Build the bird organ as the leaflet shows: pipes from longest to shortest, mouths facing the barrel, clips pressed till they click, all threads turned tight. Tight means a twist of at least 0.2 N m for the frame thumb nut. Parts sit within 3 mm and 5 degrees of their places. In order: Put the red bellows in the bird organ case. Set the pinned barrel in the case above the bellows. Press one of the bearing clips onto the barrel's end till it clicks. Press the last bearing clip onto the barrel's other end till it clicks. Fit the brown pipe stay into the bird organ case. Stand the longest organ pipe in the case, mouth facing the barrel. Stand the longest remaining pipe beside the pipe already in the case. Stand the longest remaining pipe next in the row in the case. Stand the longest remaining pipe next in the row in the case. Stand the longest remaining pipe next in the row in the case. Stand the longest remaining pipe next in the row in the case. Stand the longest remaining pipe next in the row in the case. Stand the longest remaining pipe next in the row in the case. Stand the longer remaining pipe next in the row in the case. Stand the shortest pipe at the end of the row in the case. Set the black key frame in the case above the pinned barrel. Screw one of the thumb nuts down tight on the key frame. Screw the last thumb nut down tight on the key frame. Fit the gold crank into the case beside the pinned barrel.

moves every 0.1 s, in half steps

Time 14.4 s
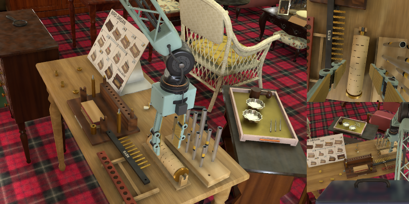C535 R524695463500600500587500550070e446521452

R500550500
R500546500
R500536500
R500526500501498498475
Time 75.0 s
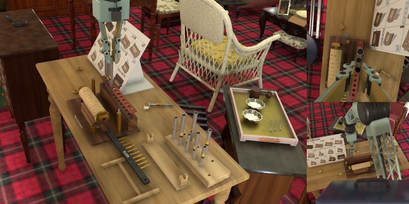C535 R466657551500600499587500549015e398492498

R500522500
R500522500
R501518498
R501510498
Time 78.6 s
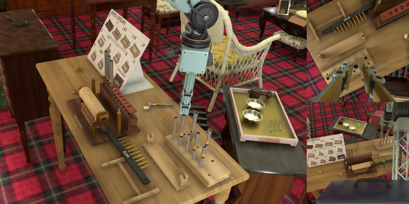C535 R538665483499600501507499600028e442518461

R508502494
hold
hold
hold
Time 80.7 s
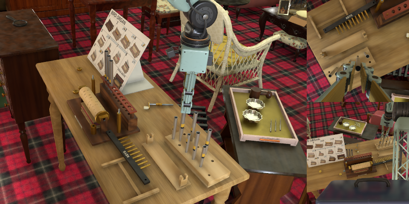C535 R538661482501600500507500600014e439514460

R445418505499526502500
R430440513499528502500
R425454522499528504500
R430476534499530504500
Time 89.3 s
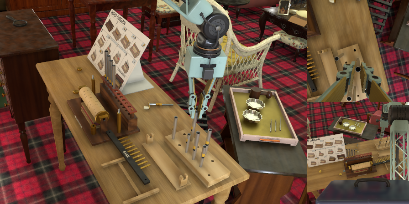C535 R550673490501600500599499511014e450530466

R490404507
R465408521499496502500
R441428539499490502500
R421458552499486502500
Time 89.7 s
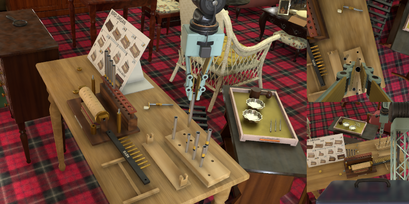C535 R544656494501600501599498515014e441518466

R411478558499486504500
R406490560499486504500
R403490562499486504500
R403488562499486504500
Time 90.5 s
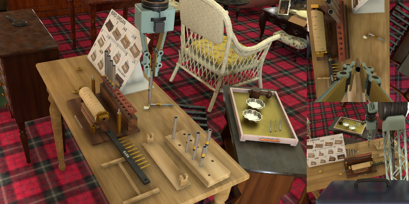C535 R505650519502600500594498534014e416497479

R403490562501484504500
R406494560501484504500
R406496559501484504500
R415502557501488504500
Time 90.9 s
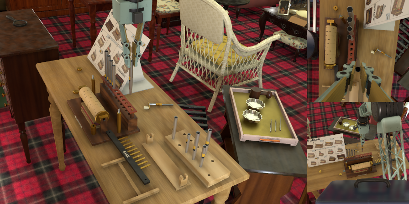C535 R485649531502600499589499545014e404491485

R423506551501490502500
R446510537501494502500
R465508521501496504500
R487504511
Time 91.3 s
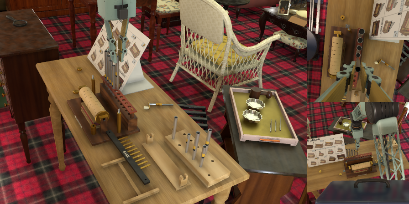C535 R473650539501600499587499549014e398488490

R497502503501498502500
hold
hold
R500508500500502500500
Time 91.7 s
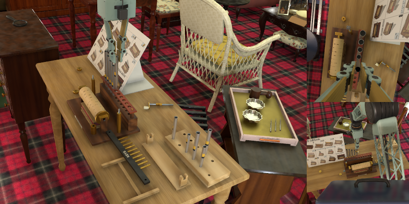C535 R473650540500600500587500550014e398489489

R500518500
R500528500
R500532500
R500536500
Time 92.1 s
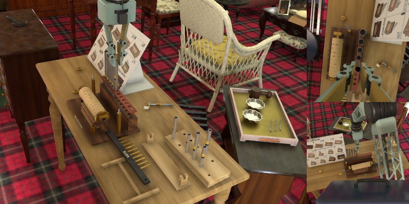C535 R473655540500600500587500549014e401491491

R500536500
R501528498
R501520498
R500520500
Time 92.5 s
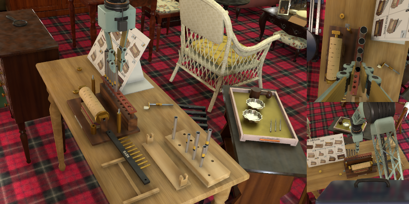C535 R473661540500600500587500549014e403494493

R499524502
R500522500
R500518500
hold
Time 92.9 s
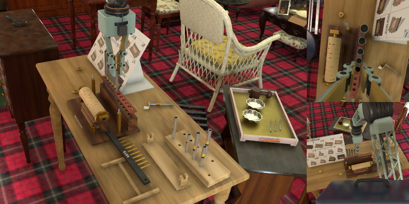C535 R473666540500600500587500549014e405496494

hold
hold
R500502500502500501512
hold
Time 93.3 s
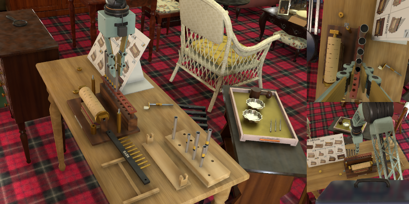C535 R473666540500600500587500549014e405496494

hold
hold
hold
hold
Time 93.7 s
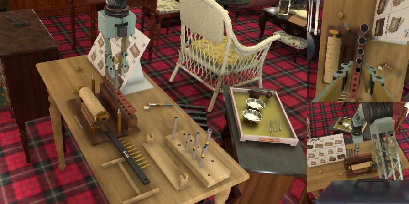C535 R473666540500600501587500549027e406496494

R500488500
R500470500
R503442497
R508414494
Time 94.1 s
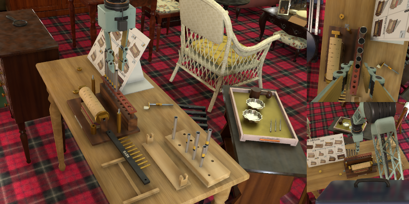C535 R473658539500600501587500549026e403493492

R526416476
R550444450
R572486429
R583512422
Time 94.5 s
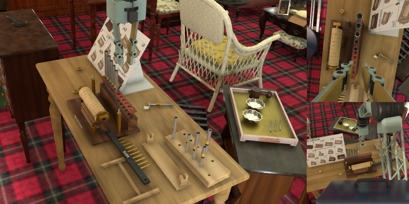C535 R484648529500600501587500550026e403489484

R583524422498498499500
R583530420
R581530419
R582528417499498498500
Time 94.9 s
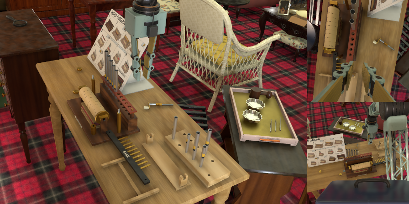C535 R501654512499600501586501551026e415495477

R583530420
R583530422
R583530422
R583530420
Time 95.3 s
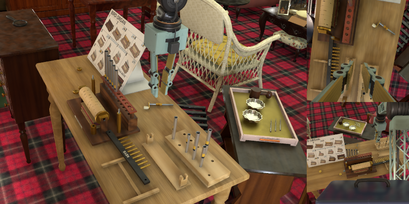C535 R518659496498600501586501551026e427504469

R581528419497498495500
R583530420
R583528422
R583530420499498498500
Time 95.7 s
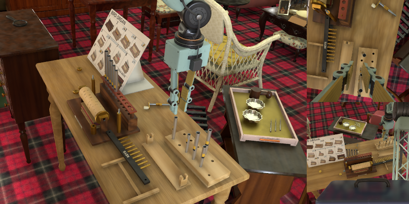C535 R535665480499600500585501552026e438513460

R578528423
R574526430
R560522444
R540516462
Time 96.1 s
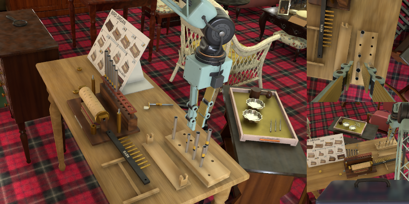C535 R548670466498600501585501553026e448524452

R523510479
hold
R502500499
hold
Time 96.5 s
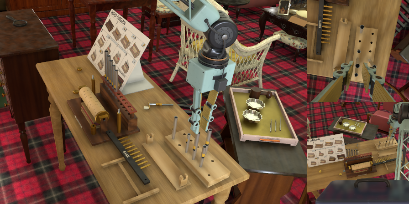C535 R550670465500600500585500553026e450526451

R500500500
R500506500
R498514499
R498526499
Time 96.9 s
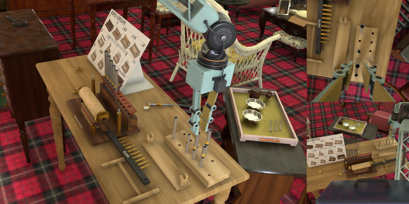C535 R550672465500600500585500553027e450526451

R498536499
R500536500501498498500
R500526500
R500514500500500500484
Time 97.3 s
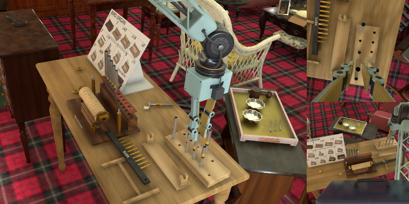C535 R550678464500600500584500554026e452529451

R500508500
R500506500
hold
hold
hold
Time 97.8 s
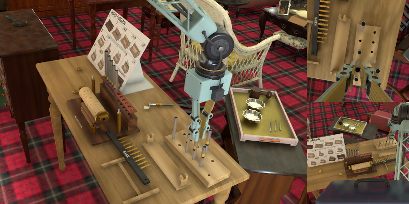C535 R550679464500600500585500553014e452530451

R500480500500500500496
R500456500
R496420501
R487398501
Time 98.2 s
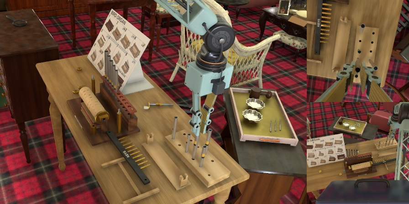C535 R550671465501600500585500553014e449525451

R465390505
R443400509
R423418522
R413432535499502504500
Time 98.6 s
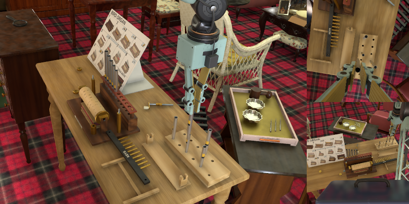C535 R539650466502600500585498553014e436508451

R409458555499502504500
R411482572
R412496581
R412500583501502504500
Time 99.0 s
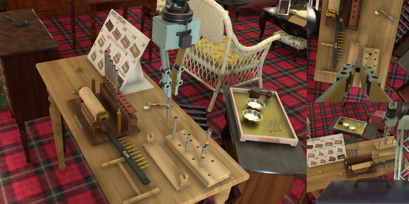C535 R521645480502600499585499552014e422497458

R412500583
R412502583
R414504584501500504500
R415506586501502504500
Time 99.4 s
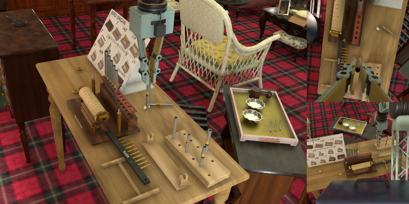C535 R503645497502600499586499551014e412490466

R420510590
R424516593
R431522595
R435528596
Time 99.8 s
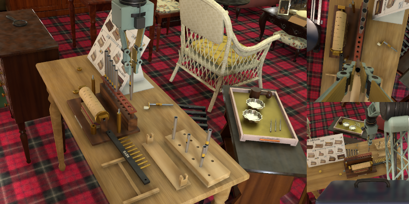C535 R487647515502600499586499551014e404488476

R443530592503502503500
R449528583
R464520560
R476512539
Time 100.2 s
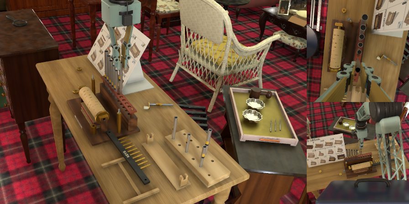C535 R477653532501600499587500550014e401489486

R489506518
hold
hold
hold
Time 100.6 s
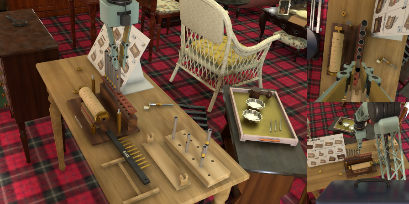C535 R476653534500600500587500550014e401490487

R499508502
R499518502
R502528501498502499500
R500532500
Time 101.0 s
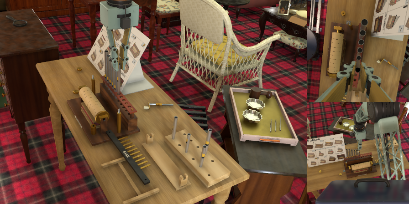C535 R476657534500600500587500550014e403491488

R500536500
R500534500
R500526500
R500520500
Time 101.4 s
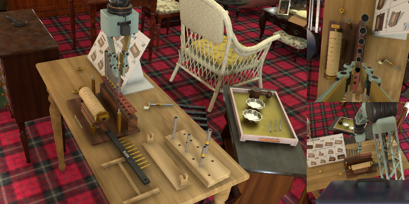C535 R476663534500600499587500549014e406494491

R500522500
R500524500
R500522500
R500516500
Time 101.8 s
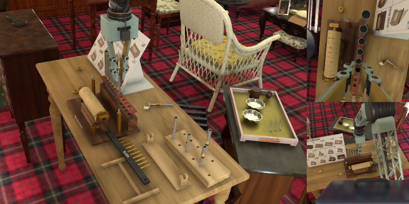C535 R476668535500600499587500549014e408497492

R500510500
hold
hold
R500502500500500500512
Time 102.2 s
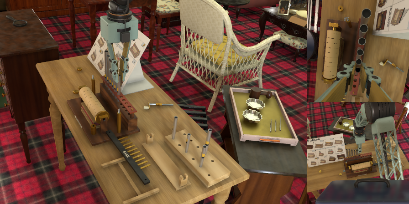C535 R476669535500600500587500549014e409497492

hold
hold
hold
R500488500
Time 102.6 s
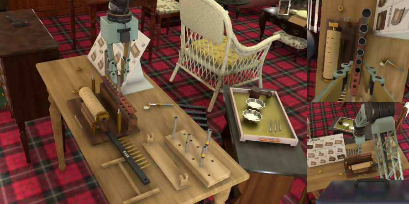C535 R476669535500600500587500549026e409497492

R500470500
R503442497
R508414494
R524412482500496500500
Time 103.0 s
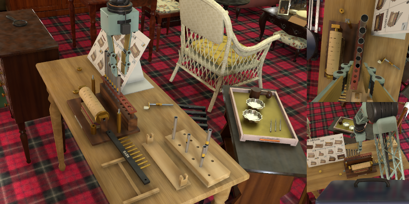C535 R476658534501600500587500549026e404492489

R547440468499488502500
R570482451499482502500
R586512439499480502500
R590526432500478500500
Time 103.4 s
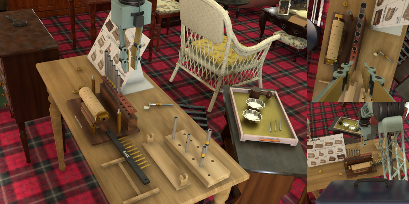C535 R489651525500600500581500558026e408492482

R594532431500478500500
R592530433499480498500
R594526433499480496500
R594528433499478496500
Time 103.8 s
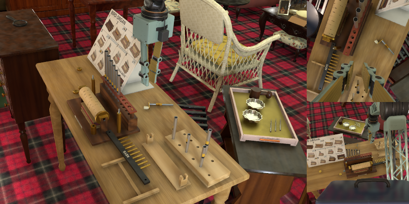C535 R508657511499600500571501570026e422501476

R594528431499478496500
R594530431499478496500
R594530433499480496500
R592530433499480496500
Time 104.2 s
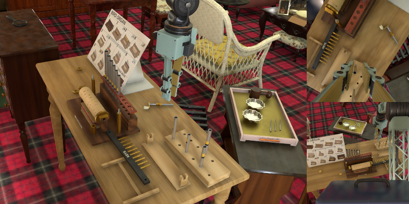C535 R527663497499600501559500580026e435512469

R592530433499480496500
R594530431499478496500
R594530431499478496500
R589528436499480496500
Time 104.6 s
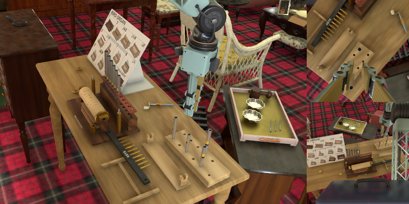C535 R546668483499600501546500589026e447525461

R583526441499482496500
R570522451499484496500
R549518466499490496500
R526508482497494495500
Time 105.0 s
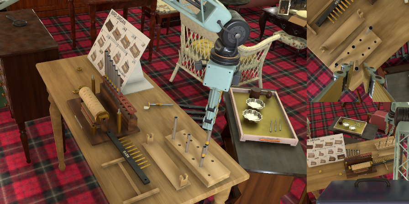C535 R561673473498600501536500593026e456538455

hold
R502502501
hold
hold
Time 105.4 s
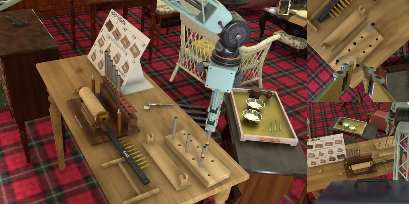C535 R562673472500600500535500594026e456538455

R498510499
R498520499
R500532500
R502536501
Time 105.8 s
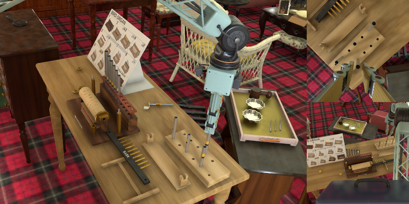C535 R562677472500600500535500594026e457539456

R500530500
R500522500500500500484
R500512500
R500508500
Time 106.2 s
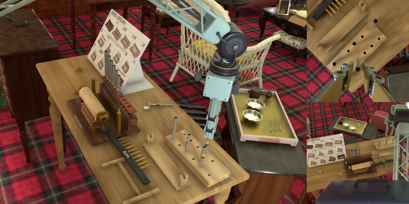C535 R562682472500600500535500594025e459542456

hold
R500500500
hold
hold
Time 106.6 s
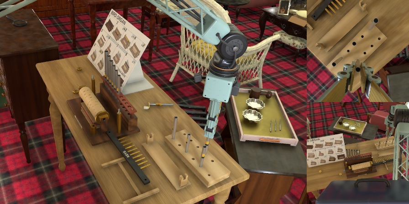C535 R562682472500600500535500594013e459542456

hold
R500482500
R500460500
R498426501
R491406508502502501500
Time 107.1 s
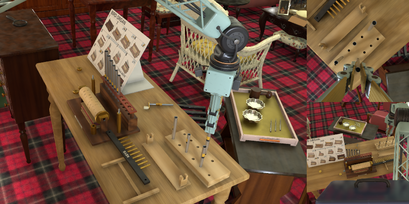C535 R562675472501600500535500594013e456538456

R472402525502506501500
R454416545499512502500
R436442563498518501500
R427460573499520504500
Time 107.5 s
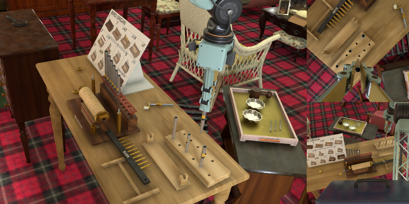C535 R553657480502600500543499590013e446524459

R420472577499522504500
R422472577501522504500
R420474575501522502500
R419478573501520502500
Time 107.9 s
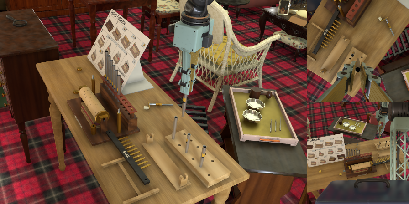C535 R537652496502600500557499582013e435512467

R413484571501520504500
R412490568501522504500
R408500561501522504500
R402506557501522502500
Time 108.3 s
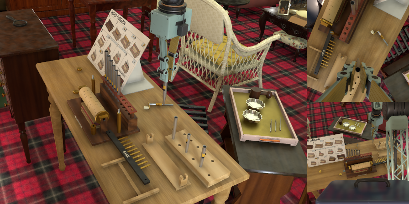C535 R519649510502600499569499573013e424503475

R400512551501520502500
R399516546501520504500
R399518546501520504500
R401520547501522504500
